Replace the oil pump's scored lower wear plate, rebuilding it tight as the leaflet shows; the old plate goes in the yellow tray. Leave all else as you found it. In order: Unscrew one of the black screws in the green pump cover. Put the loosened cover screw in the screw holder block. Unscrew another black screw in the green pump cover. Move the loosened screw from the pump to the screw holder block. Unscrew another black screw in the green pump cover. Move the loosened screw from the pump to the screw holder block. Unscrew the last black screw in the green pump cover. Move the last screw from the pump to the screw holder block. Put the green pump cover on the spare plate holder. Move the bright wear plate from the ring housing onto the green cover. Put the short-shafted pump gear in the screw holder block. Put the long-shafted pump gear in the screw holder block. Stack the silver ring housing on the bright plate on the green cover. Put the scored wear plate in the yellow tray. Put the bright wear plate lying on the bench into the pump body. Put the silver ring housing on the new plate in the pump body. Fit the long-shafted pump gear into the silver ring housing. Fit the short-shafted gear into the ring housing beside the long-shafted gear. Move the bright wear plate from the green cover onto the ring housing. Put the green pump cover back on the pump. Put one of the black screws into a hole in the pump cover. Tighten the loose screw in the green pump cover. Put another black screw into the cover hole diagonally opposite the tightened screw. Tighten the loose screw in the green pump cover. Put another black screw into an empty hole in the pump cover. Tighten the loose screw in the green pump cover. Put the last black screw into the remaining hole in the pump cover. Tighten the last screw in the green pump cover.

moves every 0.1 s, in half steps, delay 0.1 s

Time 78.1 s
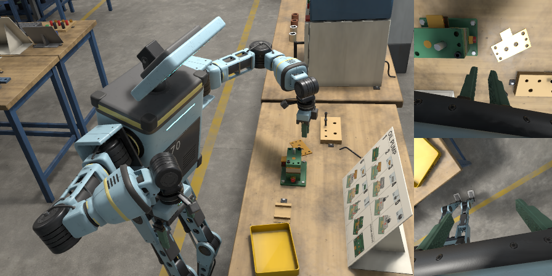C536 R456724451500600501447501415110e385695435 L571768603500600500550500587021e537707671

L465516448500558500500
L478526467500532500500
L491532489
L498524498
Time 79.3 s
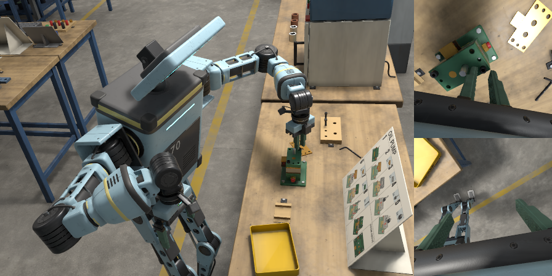C536 R456724451500600501447501415110e385695435 L564776593500600500583500556021e540709665

L500516502500500498500
hold
hold
L500500500
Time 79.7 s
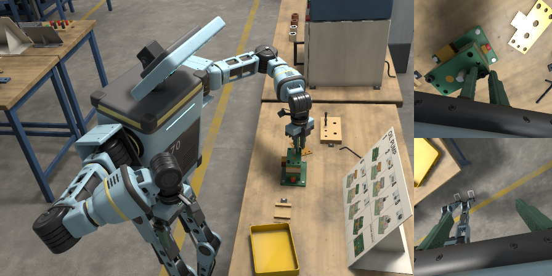C536 R456724451500600501447501415110e385695435 L564778593501600500583499556021e540710665

hold
L500500500500498500479
L500500500500488500500
L500500500500472500500
L502500500500438500500e502496498
L502500500500406500500
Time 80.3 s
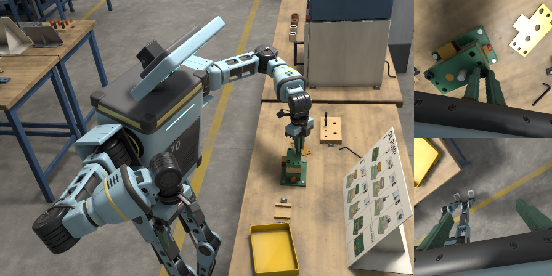C536 R456724450500600501447501415110e385695435 L564778593501600500573499569012e540710665

L502500500500390500500
L502500502500386500500
L502500502500386500500e500498500
L502500502500388500500
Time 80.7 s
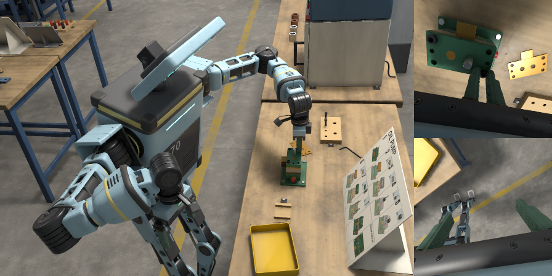C536 R456724451500600501447501415110e385696434 L564778593501600500510500600012e540710665

L502500502500388500500
L502500502500388500500
L502500502500388500500e500498500
L502500502500386500500
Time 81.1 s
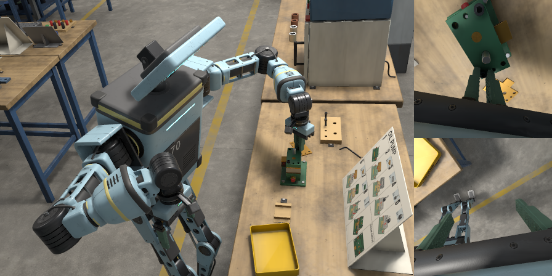C536 R456724450500600501447501415110e385696435 L564777593500600500432500573012e540711665

L502500502500386500500
L502500502500388500500
L502500502500388500500
L502500502500388500500e500496500
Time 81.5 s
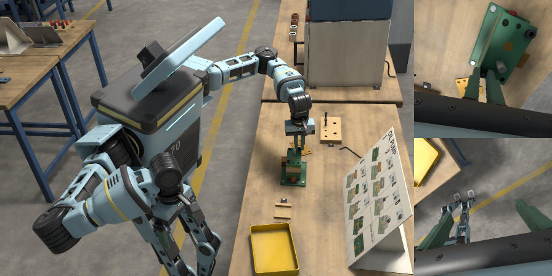C536 R456724450500600501447501415110e385696435 L564777593501600500400501496012e540711665

L502500502500388500500
L502500502500386500500
L502500502500386500500
L502500502500388500500
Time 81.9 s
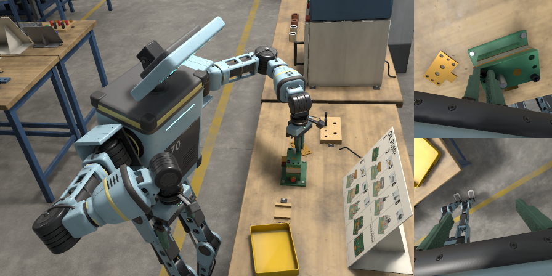C536 R456724450500600501447501415110e385696435 L564777593501600500438501422012e540711665

L502500500500388500500e500498500
L502500500500388500500
L502500502500388500500
L502500502498388500500
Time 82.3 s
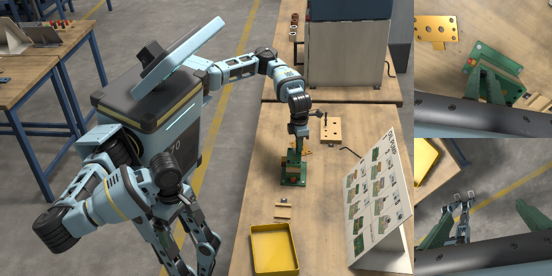C536 R456724451500600501447501415110e385695435 L564777593501600500528500404012e540712665

L502500502498386500500e500498502
L502500500500386500500
L502500500500390500500
L502500500500426500500
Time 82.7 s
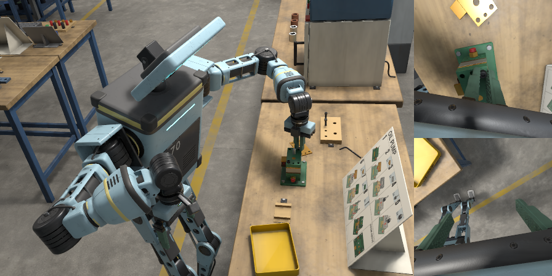C536 R456725450500600501447501415110e385696434 L564777593501600500591499458012e540712665

L502500500500472500500
hold
L502500500500500500500
L502500500500500500510
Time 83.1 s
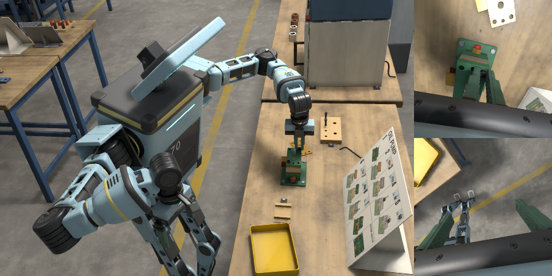C536 R456724451500600501447501415110e385696434 L564777593501600500598499480012e540713665

L502500500500510500507
L500500500500524500500
L498500500500556500500
L500500500500592500500e500492500
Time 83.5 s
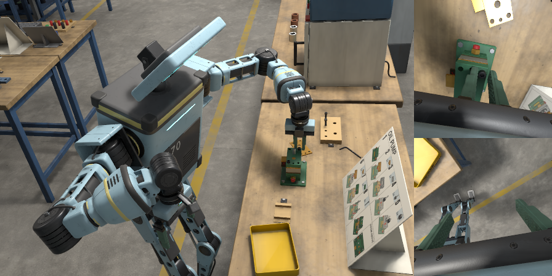C536 R456724451500600501447501415110e385696434 L564777593501600500594499467019e540713665

L500500500500608500500
L500500500500612500500
L500502500500612500500
L500500500500612498500
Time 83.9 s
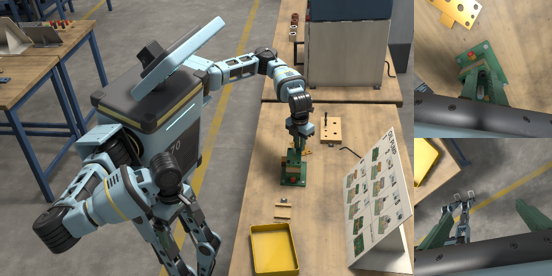C536 R456724451500600501447501415110e385695435 L564777593500600500550500414019e540712665

L500500500500612498500e502492498
L500500500502612500500
L500498500502612500500
L500500500500614500500
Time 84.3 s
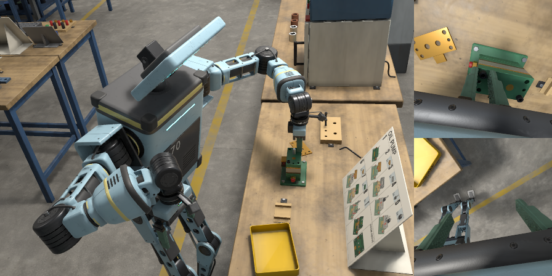C536 R456724451500600501447501415110e385696434 L564777593501600500458501409019e540711665

L500500500500614500500
L500500500500612500500e500494500
L500500500500612500500
L500500500500612500500
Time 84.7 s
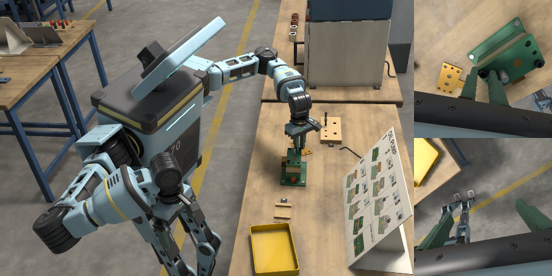C536 R456724451500600501447501415110e385696435 L564777593501600500407501462019e540711665

L500502500502612500500
L500500500500612498500e500494502
L500500500500612498500
L500500502500612500500
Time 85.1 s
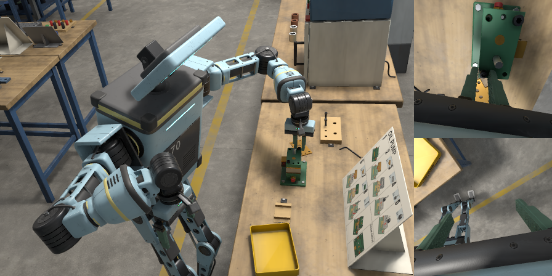C536 R456724451500600501447501415110e385696435 L564777593501600500411501545019e540710665

L500500500500612500500
L500500500500612500500e502494496
L500500500500614500500
L502498500500614498500
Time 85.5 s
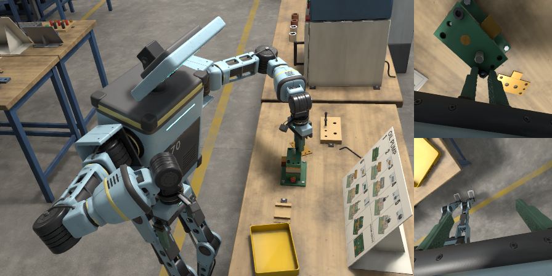C536 R456724451500600501447501415110e385696434 L564778593500600500475500597019e540710665

L500500500500612498500
L500500500500612500500
L500500500500612500500e502494498
L500500500500582500500
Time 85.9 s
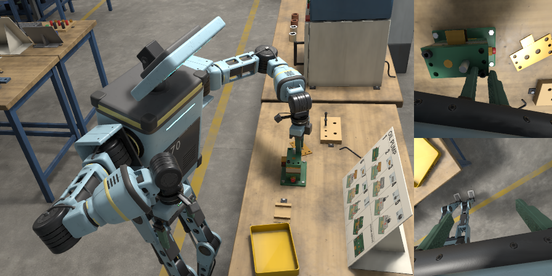C536 R456724451500600501447501415110e385696434 L564777593501600500565500576019e540709665

L500500500500536500500
L500500500500508500500
hold
L500500500500500500481
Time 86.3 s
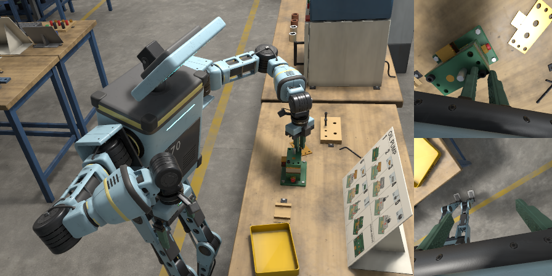C536 R456724451500600501447501415110e385696434 L564777593501600500583499556019e541709665

L500500500500492500500
L500500500500480500500
L502500502500452500500
L502500502500416500500
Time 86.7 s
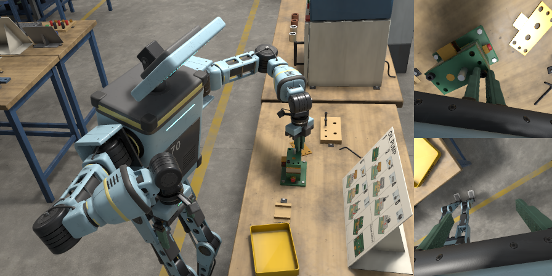C536 R456724450500600501447501415110e385696434 L564777593501600500579500561012e541709665

L502500502500394500500
L502500502500386500500e500498500
L502500502500386500500
L502500502500386500500
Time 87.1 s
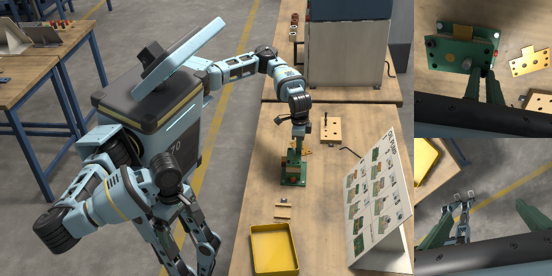C536 R456724450500600501447501415110e385696434 L564777593501600500508500600012e540710665

L502500502500386500500
L502500502500386500500e500498498
L502500500500386500500
L502500500500386500500
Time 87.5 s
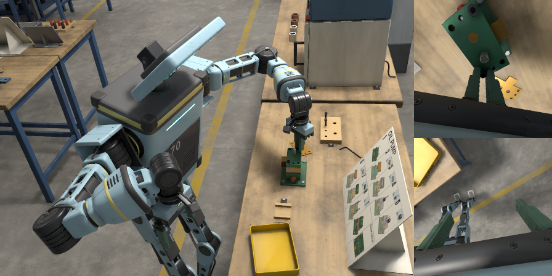C536 R456724451501600501447501415110e384695435 L564777593501600500430501571012e540710665

L502500500500388500500
L502500500500388500500
L502500500500386500500e500498502
L502500500500386502500
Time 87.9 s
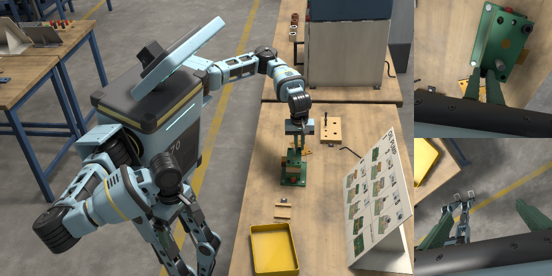C536 R456724451500600501447501415110e385695435 L564777593501600500400501505012e540711665

L502500500500386502500
L502500500500386500500
L502500500500388498500e500498500
L502500500500388498500
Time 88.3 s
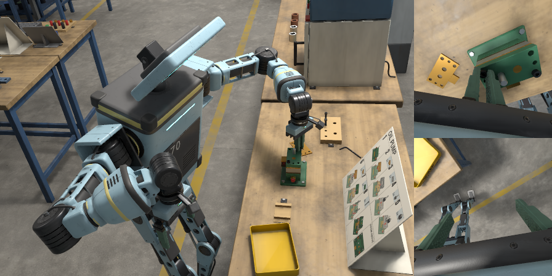C536 R456724451500600501447501415110e385696434 L564777593500600500431500428012e540712665

L502500500500386500500
L502500500500386500500
L502500502500388500500e500498500
L502500502500388500500
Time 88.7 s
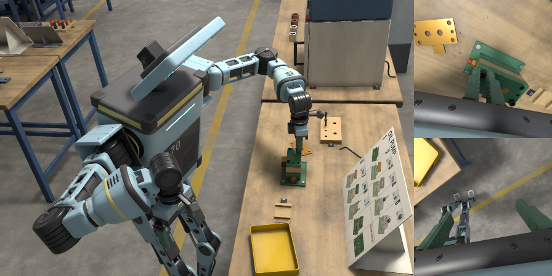C536 R456724451500600501447501415110e385696434 L564777593500600500510500400012e540712665

L502500502500388500500
L502500502500388498500
L502500502500388498500e500498500
L502500502500408500500
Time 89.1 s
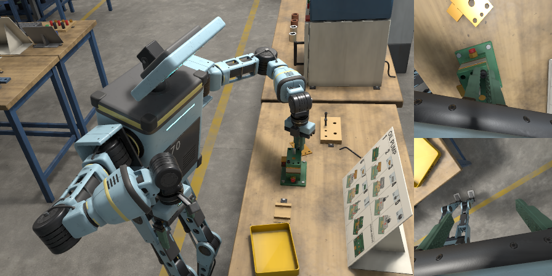C536 R456724450500600501447501415110e385696434 L564777593501600500581500441012e540712665

L502500502500452500500
hold
hold
L502500502500512500510
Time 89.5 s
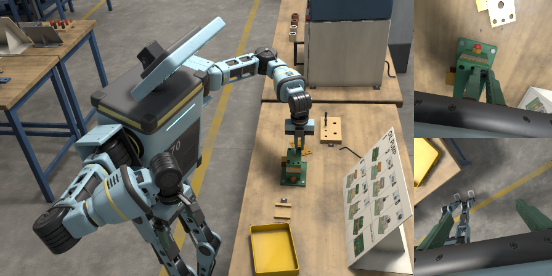C536 R456724450500600501447501415110e385696434 L564777593501600500598499480012e540712665

L502500502500530500507
L500500502502564500500
L500500500502596498500
L500500498500610498500
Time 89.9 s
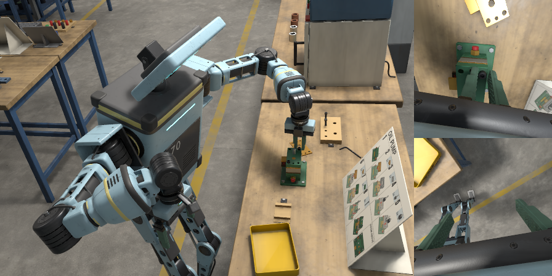C536 R456724451500600501447501415110e385696434 L564777593500600500590500456019e540712665

L500500500500612500500e500492500
L500500500500614500500
L500500500500614500500
L498502500502612500500
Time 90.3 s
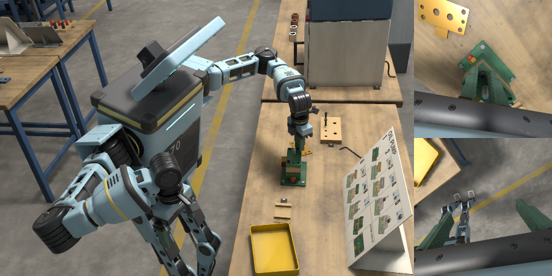C536 R456724451501600501447501415110e384695435 L564777593501600500527499404019e540711665

L500498500500612500500
L500500500500612500500e502492498
L500500500500612500500
L500498498500612500500
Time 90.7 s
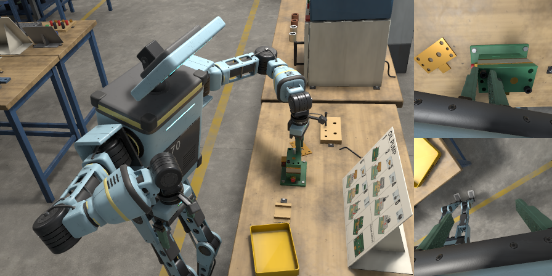C536 R456724451500600501447501415110e385696434 L564777593501600500445500416019e540711665

L500500500502612500500
L500502500502612498500
L500500500500612500500e500494500
L500500502500614500500
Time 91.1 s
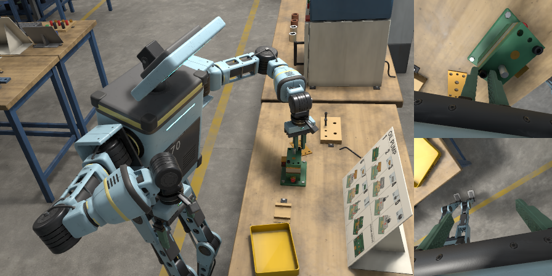C536 R456724451500600501447501415110e385696434 L564777593501600500401501486019e540711665

L502500500500614500500
L500502500500612500500
L500498500500612500500e500494502
L500498500500612498500
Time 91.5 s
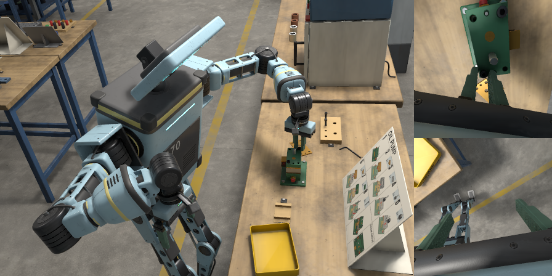C536 R456724451500600501447501415110e384695435 L564777593500600500425500566019e540711665

L500500500500612498500
L500500500500612500500
L500500500500612500500e502494498
L500500500500608500500
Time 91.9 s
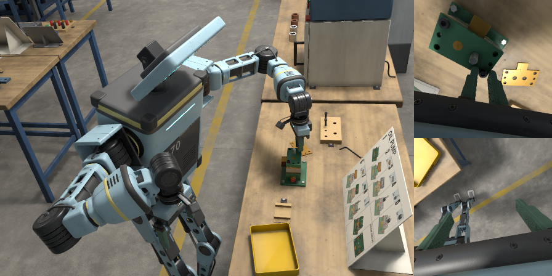C536 R456724451500600501447501415110e385696434 L564777593501600500511500599019e540710665

L500500500500570500500
L500500500500526500500
hold
hold
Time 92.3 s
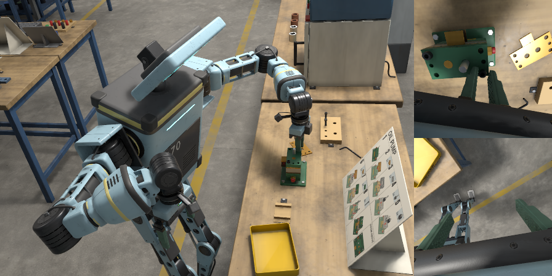C536 R456724451500600501447501415110e385696434 L564777593501600500551500586019e540710665

L500500500500488500481
L500500500500470500500
L500500500500436500500
L500500500500404500500
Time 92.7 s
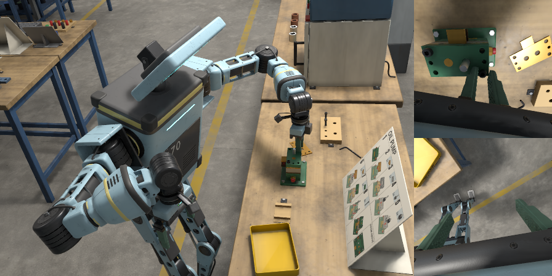C536 R456724451500600501447501415110e385696434 L564777593501600500536500593019e540710665

L500500500500390500500e500498500
L500500502500388500500
L500500500500388500500
L500500500500388500500
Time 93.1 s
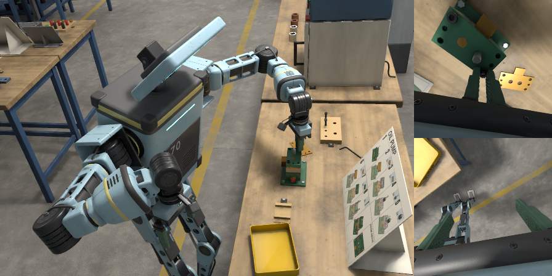C536 R456724450500600501447501415110e385696434 L564777593501600500466500594012e540710665

L500500500500388500500e500498500
L500500500500388500500
L502500500500388500500
L502500500500388500500
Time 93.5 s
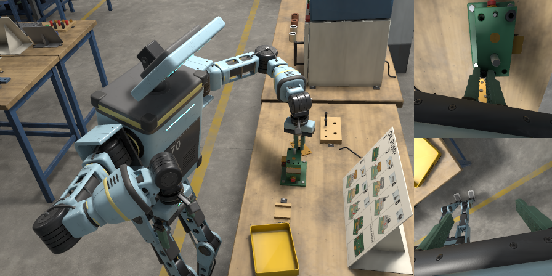C536 R456724451500600501447501415110e385696435 L564777593501600500407501536012e540710665

L502500500498386500500
L502500500498386500500e500496500
L502500500500388500500
L502500500500388500500
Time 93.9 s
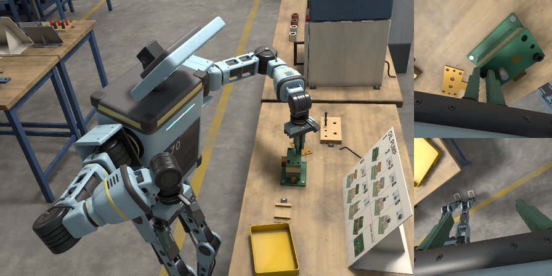C536 R456724451500600501447501415110e385696434 L564777593501600500417501444012e540711665

L502500500500388500500
L502500500498388500500
L502500500498388500500e498500502
L502500500500386500500
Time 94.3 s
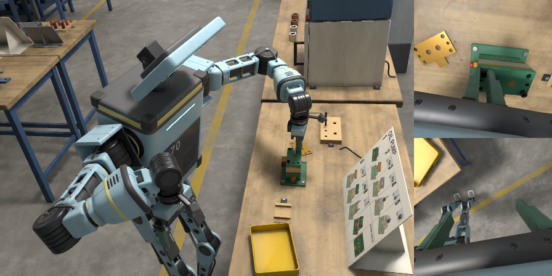C536 R456724451500600501447501415110e385696434 L564777593501600500477500403012e540712665

L502500500500386500500
L502500502500388500500e500498500
L502500502500388500500
L502500502500386500500
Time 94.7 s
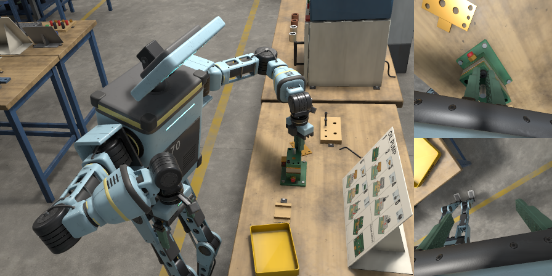C536 R456724451500600501447501415110e385695435 L564777593500600500558500419012e540712665

L502500502500392500500
L502500502500430500500
hold
hold
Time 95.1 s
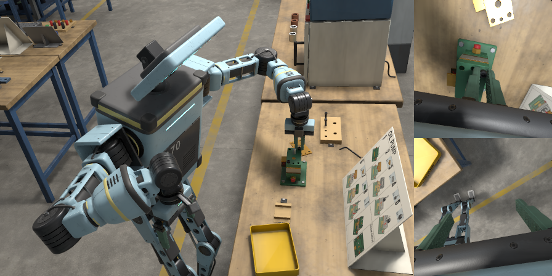C536 R456724450500600501447501415110e385695435 L564777593501600500598499478012e540712665

hold
L502500502500512500510
L502500502500528500507
L500500502500564500500e502492498
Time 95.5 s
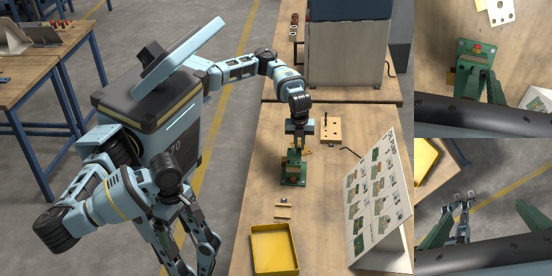C536 R456724451500600501447501415110e385695435 L564777593501600500596499474022e540713665

L500500500500596500500
L500498498500610498500
L500500500500612498500
L500500500500612500500
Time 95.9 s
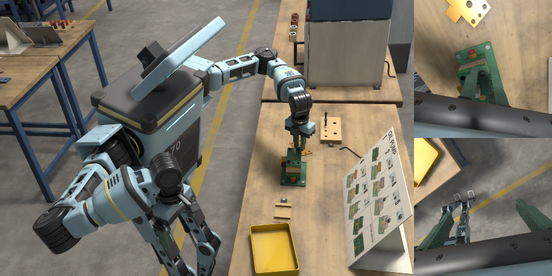C536 R456724451500600501447501415110e385696434 L564777593501600500564499423019e540712665

L500500500502612500500e502494498
L500500500502614500500
L500500500500612500500
L500500500500612500500
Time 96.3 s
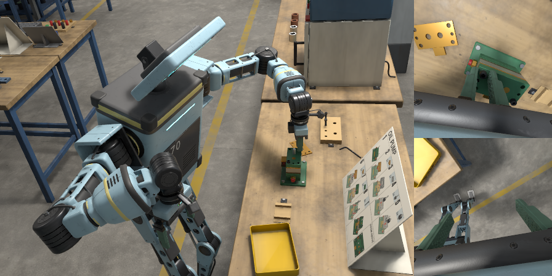C536 R456724451500600501447501415110e385696435 L564777593501600500474501404019e540711665

L500500500500612500500e500494500
L500500500500612500500
L500500500500612500500
L500502500500612500500
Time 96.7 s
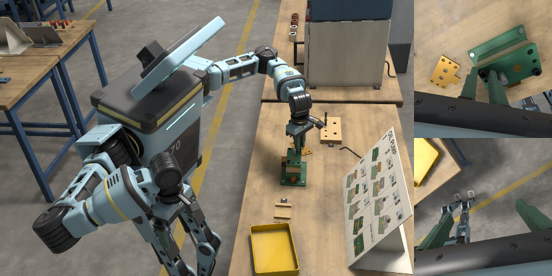C536 R456724451500600501447501415110e384695435 L564777593501600500415501447019e540711665

L500500500500614498500e502494498
L500500500500614498500
L500498500500612500500
L500498500500612500500
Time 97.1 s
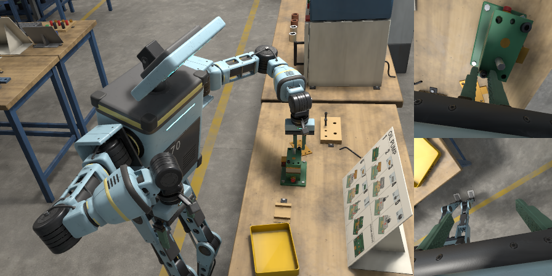C536 R456724451500600501447501415110e385696434 L564777593501600500408501539019e540710665

L500500500502612500500
L500500500502612498500e502494498
L500500500500612500500
L500500502500612500500
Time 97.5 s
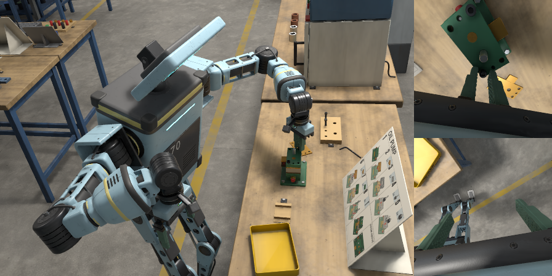C536 R456724451500600501447501415110e385696434 L564777593501600500469500595019e541710665

L500500502500612500500
L500500500500612500500e500494500
L500500500500612500500
L500500498500610500500
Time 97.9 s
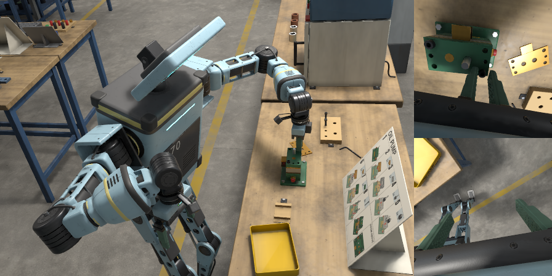C536 R456724451500600501447501415110e385696435 L564777593501600500542499591019e540710665

L500502500500574500500
L500500500500530500500
hold
hold
